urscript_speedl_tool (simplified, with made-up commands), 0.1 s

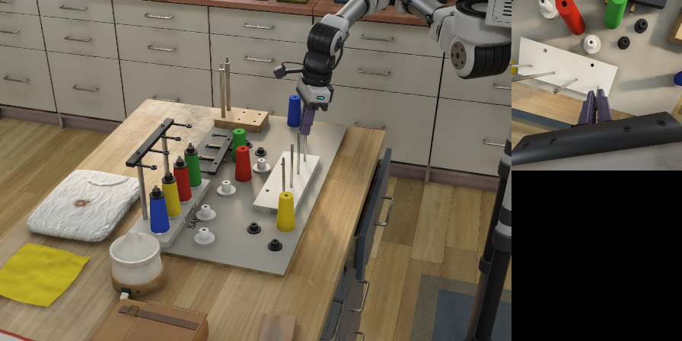R 109 780 1462, -17 99 -3, -20 0 98, 5. Base. Camera 897, -1 52 85, 100 1 0

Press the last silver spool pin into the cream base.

speedl(in_tool([-0.002, 0.001, 0.009, 0.00, 0.00, 0.00]), a=5)
rq_move(254)
set_base([0.000, 0.000, 0.00])
